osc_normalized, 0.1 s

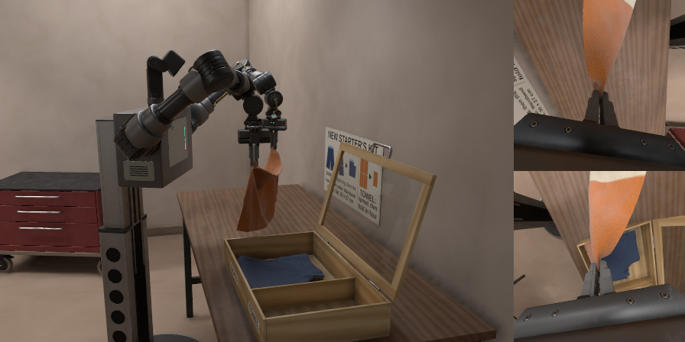R 447 -82 384, 0 0 -100, 95 31 0, 5. L 466 294 382, 1 0 -100, -100 7 -1, 4. Base. Camera 747 -1707 717, -17 96 -22, 98 17 -1

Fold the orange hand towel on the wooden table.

[0.001, -0.028, 0.046, 0.001, 0.000, 0.030, 0.94, -0.029, 0.010, 0.047, 0.000, 0.006, 0.028, 0.95, 0.000, 0.000, 0.000]
